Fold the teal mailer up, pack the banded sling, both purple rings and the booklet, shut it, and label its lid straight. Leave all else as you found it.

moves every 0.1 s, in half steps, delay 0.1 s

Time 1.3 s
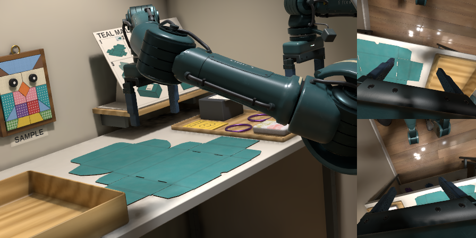C513 R569573593500600499429500430110e640529618 L478571560501600499429500430110e490527488

hold
R500496500 L500496500
R500484500e500484500 L500484500e500484500
R500468500e500466500 L500468500e500466500
R500454500e500456500 L500454500e500456500
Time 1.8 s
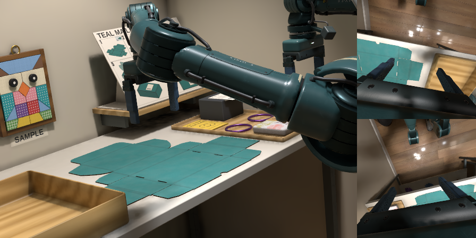C513 R569570593500600499429500430110e640526618 L477568561501600499429500430110e490524488

R500446500e500454498 L500446500e502454502
R500450500e500456498 L500450500e502456502
R500458500e500460500 L500458500e500460500
R500460500e500460500 L500462500e500460500
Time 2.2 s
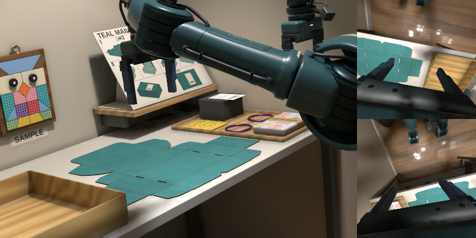C513 R569559593500600499429500430110e640517618 L478557561501600499429500430110e490514488

R500462500e500460500 L500462500e500460500
R500462500e500460500 L500462500e500460500
R500462500e500460500 L500460500e500460500
R500462500e500462500 L500464500e498462500
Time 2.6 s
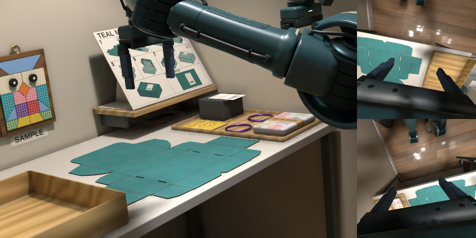C513 R569551593500600499429500430110e640508618 L478549561501600499429500430110e490506488

R500472500e500464502 L500472500e496464498
R500488500
hold
hold
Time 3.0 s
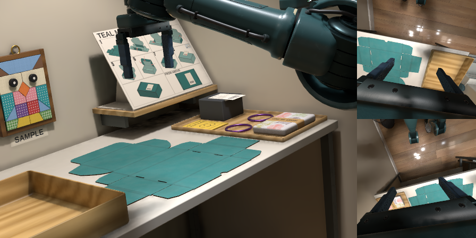C513 R569548593500600500429500430110e640503618 L478545560501600499429500430110e490501488

hold
hold
B501500500
B508498501
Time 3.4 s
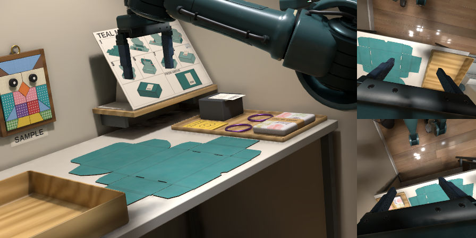C513 R569547593500600499429500430110e640504618 L477545561501600499429500430110e490501488

B520493504
B535489507
B547485508
B555483509
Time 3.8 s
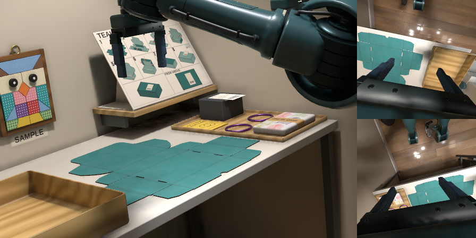C513 R561547604500600500430500429110e632504631 L470545570501600500430500429110e484501498

B557483510
B554484510
B546486508
B536489506
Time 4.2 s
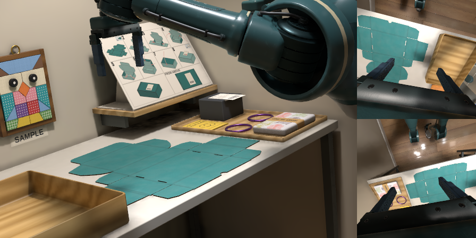C513 R547548625500600499432500427110e617504652 L457546588501600499432500427110e473501516

B522493504
hold
hold
hold
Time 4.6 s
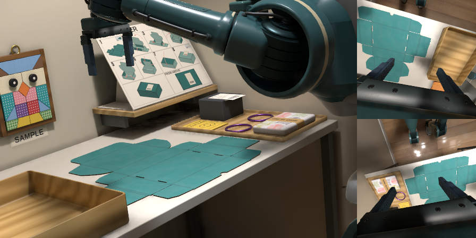C513 R544547629500600499432500426110e613504658 L454545592501600499432500426110e470501520

hold
hold
hold
hold
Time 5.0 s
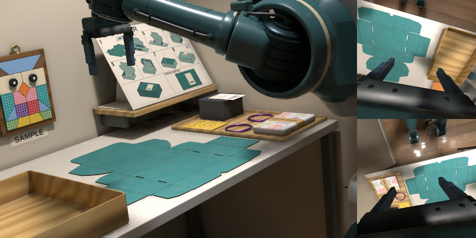C513 R544547629500600499432500426110e613504657 L454545592501600499432500426110e470501520

hold
R498502498498502500500
R495502490494504502500
R492504479488508505500
R486506469481514507500
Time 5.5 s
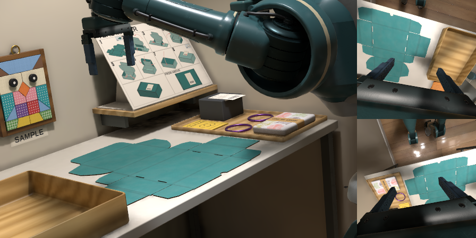C513 R543548627499600496431497428110e613504658 L454545592501600499432500426110e470501520

R483506461475518506500
R480504450469524508500
R476500442461528507500
R475492434456534505500e499532510
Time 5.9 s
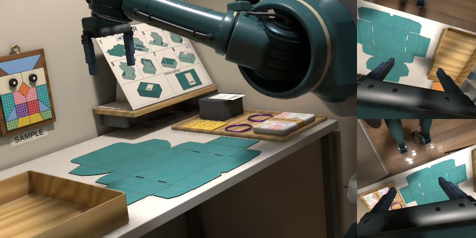C513 R540549620494598481423483439110e613507659 L454545592501600499432500426110e470501520

R471484430448540502500e497536510
R468476427442544499500e501538510
R465464429434548495500e503542510
R465450431427550488500e507546511
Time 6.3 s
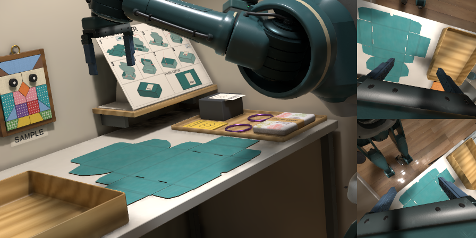C513 R533545603481582446409465478110e613516661 L454545592501600499432500426110e470501520

R463436439419554480500e505546508
R460426453414556473500e508548507
R456416470406556467500e508550505
R454408492399552458500e514554505
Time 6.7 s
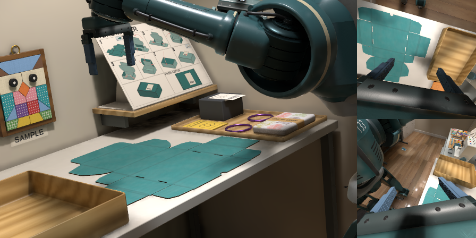C513 R525531592464545419407485533110e614525663 L454545592501600499432500426110e470501520

R453406516393550451500e514552503
R450410544388548447500e516554499
R448420568380544442500e518554497
R450438594374538440500e520556496
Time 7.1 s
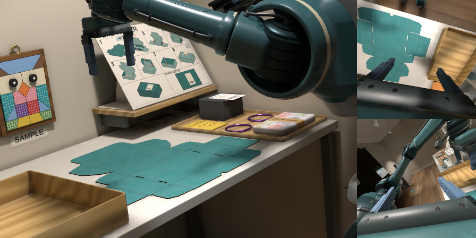C513 R514511597441497420431553549110e617536663 L454545592501600499432500426110e470500520

R453460617370532440500e523556494
R455482635364530441500e523552492
R458508649360530441500e525542492
R458538653364530445500
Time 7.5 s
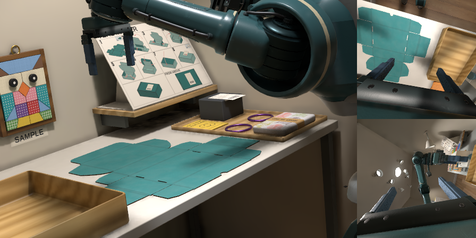C513 R504505622416468457473595482110e622546661 L454545592501600499432500426110e470501520

R458564647372532450500
R458586627386532451500
R462604603398532448500
R468618578410530445500
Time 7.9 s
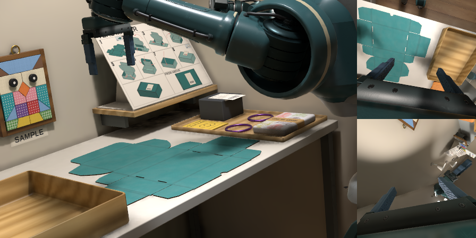C513 R496520651401486502491552415110e621550661 L454545592501600499432500426110e470501520

R482628555418528441500
R495632536426528440500
R512630521437526439500
R529624512445524437500e478480504
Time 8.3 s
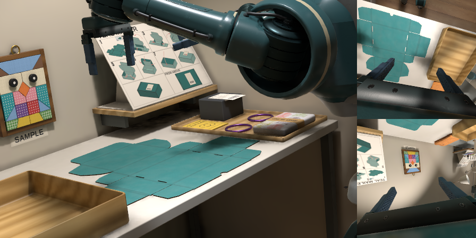C513 R493543661406529517485506401110e617548661 L454545592501600499432500426110e470501520

R546616508453524436500e480472504
R556600504459524437500e480468504
R564584501465524441500e480474502
R568568501470522443500e484472503
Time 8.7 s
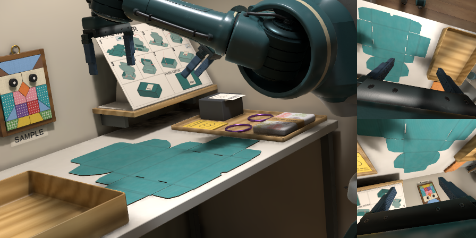C513 R503570663436576512461482410110e612542662 L454545592501600499432500426110e470501520

R570552500474520448500e486470503
R566536497478518454500e488476501
R563524495479516458500e492480499
R555518492483514465500e490480501
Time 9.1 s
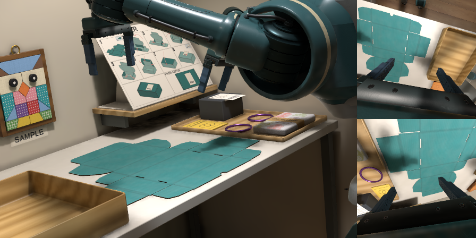C513 R517579663469595503443484420110e610537662 L454545592501600499432500426110e470501520

R549512494486510469500e492482499
R538504497490508475500e496490500
R530500496491506481500e496486500 Le500494500
R522504496495506486500
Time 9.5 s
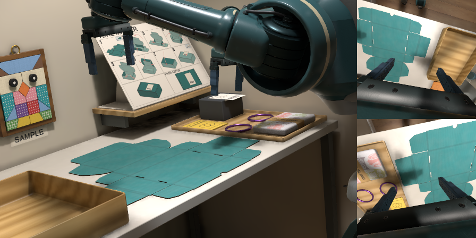C513 R527581661489599495434489426110e609534662 L454545592501600499432500426110e470501520

R510498499497504492500
hold
hold
hold
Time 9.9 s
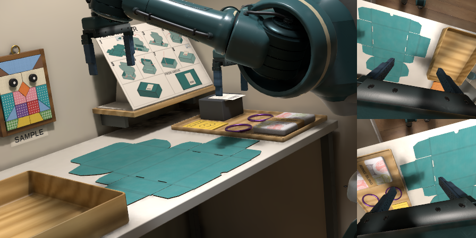C513 R529581661494600494432491427110e608533662 L454545592501600499432500426110e470501520

R493542513500498500460 L498544496502500498460
R486582529500498500460 L495588490502500498460
R485604533500500500460 L491610487502500498460
R492602529500500502460 L493606489504500498460
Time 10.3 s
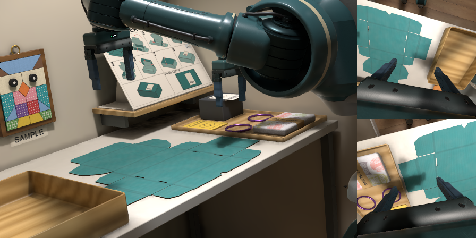C513 R527595666495600493432491427091e606539662 L453560590502600501432502426089e467508516

R500604522500500502460e492538495 L497606488504500496460e483544481
R505598518502500500468e494534494 L495606488e489540483
R503562510e496522496 L493606487502500498500
L493606487504500498500
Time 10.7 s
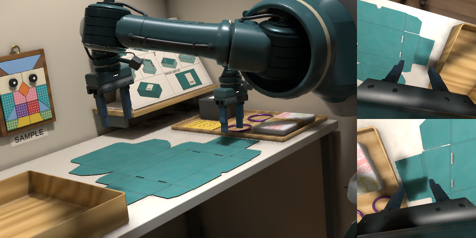C513 R527614670494600493432491427055e604546661 L452583588504600503432504426053e464517513

R498500500 L493606487504500496500
R500500500 L491606489504500496500
L487606493
L486598495504500498500e499544508
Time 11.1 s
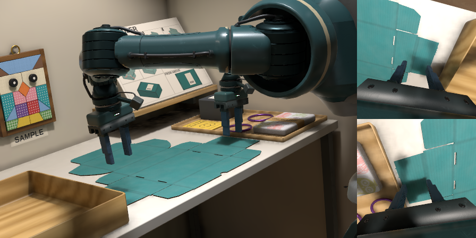C513 R527614670494600494432491427050e604546661 L450605585506600505433508427049e462529512

L492562497e499526508
L496520500
hold
L500498500
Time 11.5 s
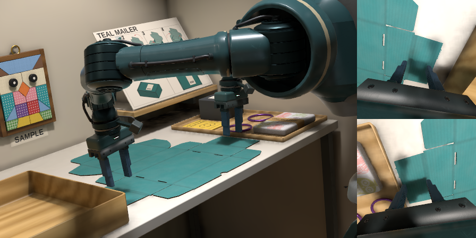C513 R527614670494600494432491427050e604546661 L449613585506600507433509427049e462532513

R498502500 L500502500
R494514500 L500516496
R492526499 L498530494
R494528500 L498530494
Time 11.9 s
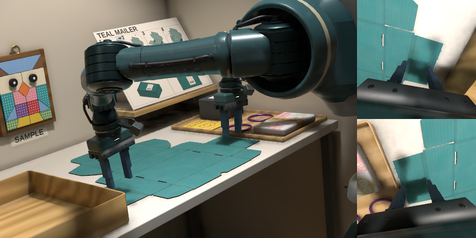C513 R526617670494600494432491427050e603548660 L449616584506600507433509427049e462534513

R496520500 L500522498
R498516500 L500516500
R500516500 L500516500
hold
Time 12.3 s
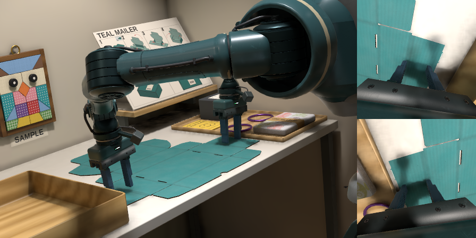C513 R526620670494600494432491427050e602549659 L449621584506600507433509427049e462536514

L500504502
hold
hold
L500504500
L500510500
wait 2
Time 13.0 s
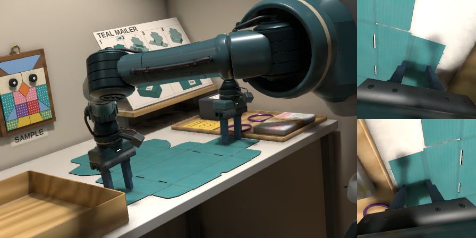C513 R526620670494600494432492427050e602549659 L449621584506600506433509427049e462536514

R500508500
R500510498
R495510492 L494510494
R487510485 L487510487
R482510478 L481510480
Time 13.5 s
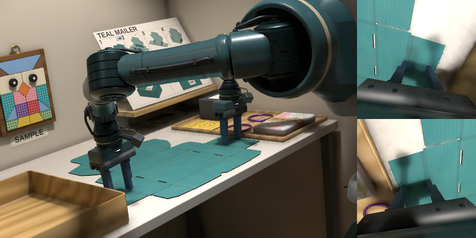C513 R525620669494600495432492427051e601549659 L448621583506600507432509427049e462536513

R482510478 L480510478
R487510483 L485510483
R493508491 L493508491
R496498494 L498498496
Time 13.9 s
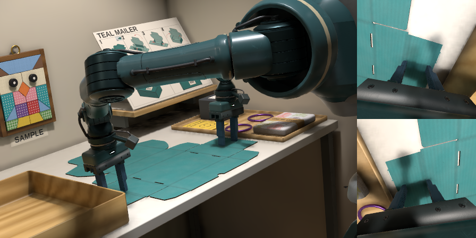C513 R522620666495600495432493427051e599550659 L445621581506600507433509427049e462537511

R498488496 L498488496
R500486498 L500488498
hold
hold
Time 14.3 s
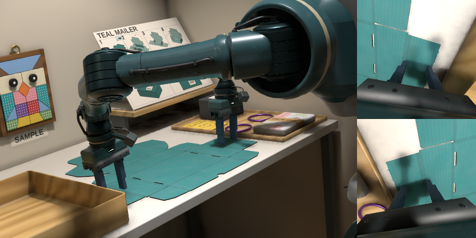C513 R522618666494600494432492427050e599549659 L445619580506600507433509427049e462536510

L498500500
L498500498
R507500509 L494500494
R515500517 L491500489
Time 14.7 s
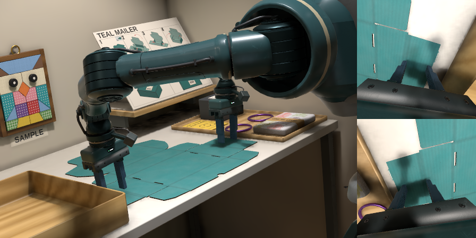C513 R523618666494600494432491427050e600549659 L445619580506600507433509427049e462536510

R520500522 L487500485
R521500520 L489500487500502500500
R521502520 L493502491
R517502519 Le500494500
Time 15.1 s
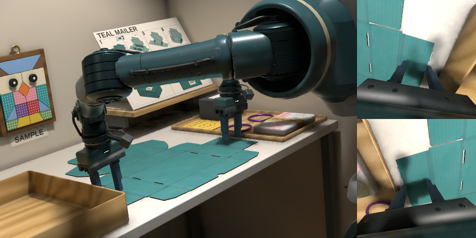C513 R527618671494600494432491427050e603549660 L443619577506600507432509427049e462536508

R511500513
R504500504
R500506500e500496500 L500506500
R500514500e498498500 L500514500
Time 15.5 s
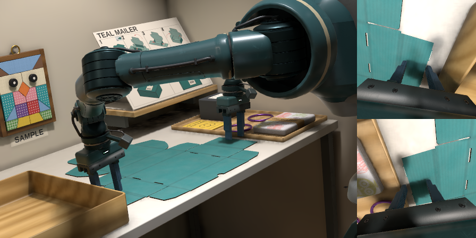C513 R528619672494600494432491427050e604549660 L443620577506600507432509427049e462535508

R500516500 L500518500
R500516500 L500516500
R500510500 L500512500
hold
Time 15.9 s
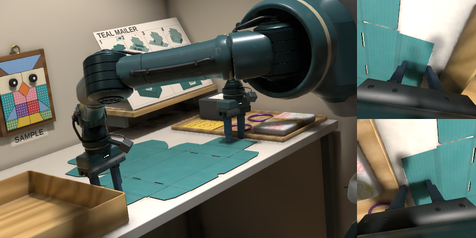C513 R528621672494600494432492427050e604549660 L443622577506600506432509427049e462537509

hold
R496508496 L504506504
R491506491 L507506511
R483506483 L515504517
R478506478 L522504524
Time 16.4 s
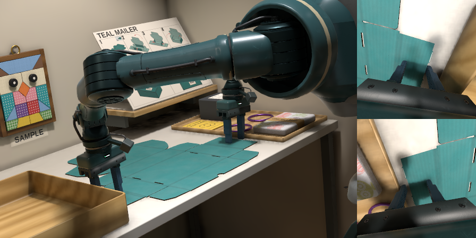C513 R528621672495600495432493427051e603549660 L443622577505600505432508427051e462537510

R481504480 L519504520
R483502481 L519500520
R483494481 L519494520
R483486481493498508500 L519486520
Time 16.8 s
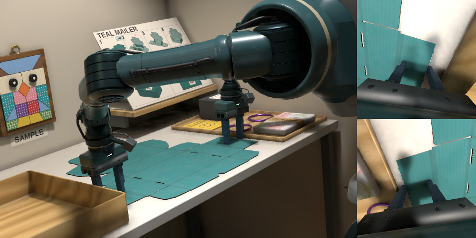C513 R527621671496600496432495427054e602549660 L444622578504600504432506427054e462536511

R481476480487498513506 L519476520513502489506
R480472478482498519500 L519470520517502483500
R478470476478498520500 L520470522522502480500
R480472474476498522500 L523472520524502478500
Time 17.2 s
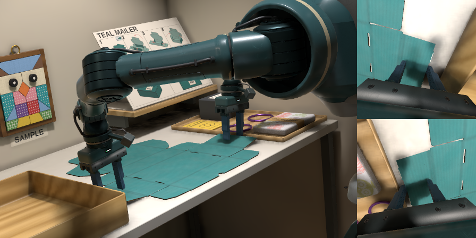C513 R527617671491599491432487428055e606548660 L444617579509599509433513427054e461536507

R491480465478498520500 L533480511522502480500
R505490456483498517500 L548488500517502483500e499500460
R518496447487498513500 L559494491513500487500e499496458
R525498442487498511500e552500500 L565496485511500487500e500498454
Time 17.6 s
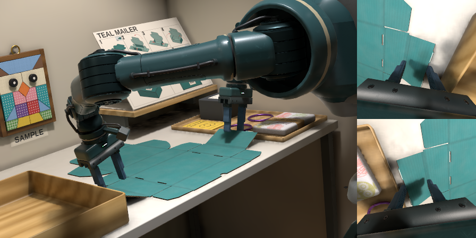C513 R529612668481597482434474429054e614548661 L448613577517597519435526429053e461534498

R529500438487498509500 L568500479511502487500e504500448
R529500438485498509500 L568500479511502487500
R527506444485498509500 L564504483509502489500
R518504451487498509500 L557502490509502489500
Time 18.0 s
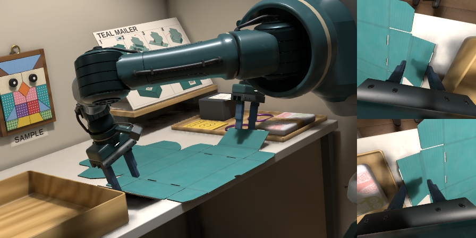C513 R538610660478595479435469430054e625547661 L458611570520595523435531430053e462533488

R505506460 L542504499
R494508469490498505500
hold
L521510514
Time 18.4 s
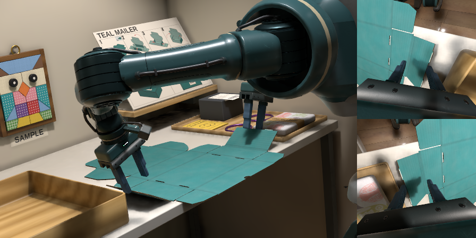C513 R541609657477595477436467430054e628546661 L461610568521595524436532431053e463533485

R488508477 L521508514507500491500
R486496475485498509500 L523494514511500487500
R484482473481498515500 L525482516515502483500
R482480471 L528478520511502485500
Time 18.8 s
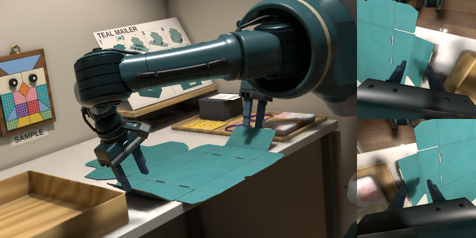C513 R540607656473592472438462432052e629546660 L462607569525592529437538432052e463533483

R480484468492500505490 L528482522507500491504
R475486466494500502494 L530486526502500494500
R475492466494500502491 L532492527502500496490
R473508464 L534506529500500496494
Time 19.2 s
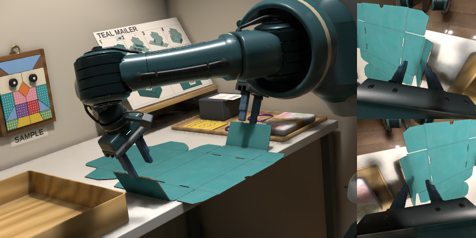C513 R536602651471591470439459433044e627546661 L467603573527591531438541433038e463533485

R475520466496500502493 L534520529
R478530470 L528530522500500496497
R486536477 L523536516
R493538485 L513536507
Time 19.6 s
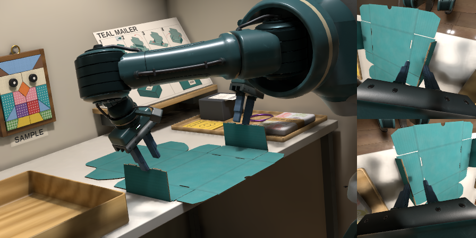C513 R531601646469590469440456433034e623547661 L472602579528590533438543434034e462533490

R504534498498500496513 L502534494496502498512
R517506519 L484522473e501498486
R531476535502500498512e530478500 L469482465500500502509
R535486535511500493500e518478501 L469488463491500509500
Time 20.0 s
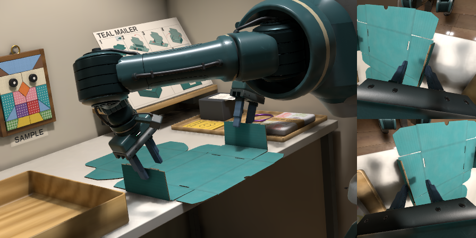C513 R535604649471591469438458433050e626547661 L469605574528591530438542433050e462532487

R526510528517500483500e494482504 L474510474483500517500
R520524524522500478500e484494503 L476524478478500520500
R520522524524500478500e482496503 L476520478478500522500
R522522522524500480500e480496502 L478522476476498522500
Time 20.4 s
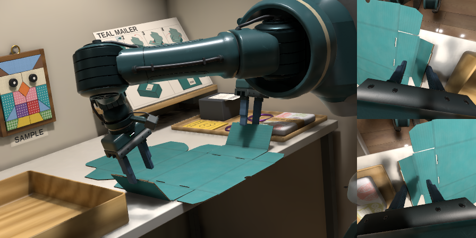C513 R540607655484597483434477428050e624545661 L464608569516597517434523429050e462530489

R516518523522500480500 L477518482478498520500
R492498529513500487500 L471496508487500513500
R465478537 L463476531
R447484540 L456484551
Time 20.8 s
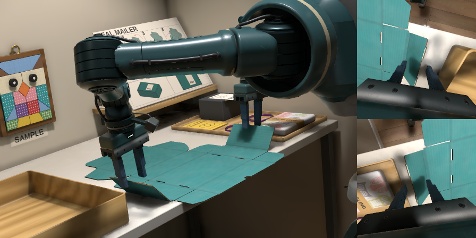C513 R539607661493600493433491427050e618544662 L457607570506600507432509427050e461528496

R439502541 L455504559498500500500
R437514541 L455516561
R435518539 L459516563
R434522517502500500500 L479520565
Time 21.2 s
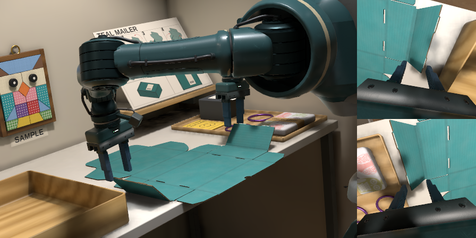C513 R525608669494600493433490427050e603545661 L448609582506600506432509427050e462531510

R434526493e431510483 L503524566
R438528471e437510481 L525528564
R445524464e449512480 L538526557502500500500
R466516473e469508488 L525516536
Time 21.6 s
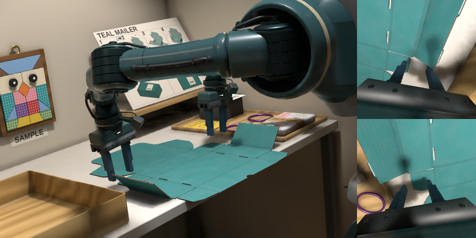C513 R512613665494600493433491427050e590548656 L451614596506600506432509427050e465535524

L509506513
hold
R500500498
hold
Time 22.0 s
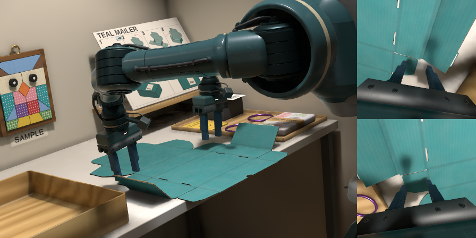C513 R511614664494600494433491427050e588548656 L453615597506600506432509427050e465536525

hold
L500500500
hold
R500502500
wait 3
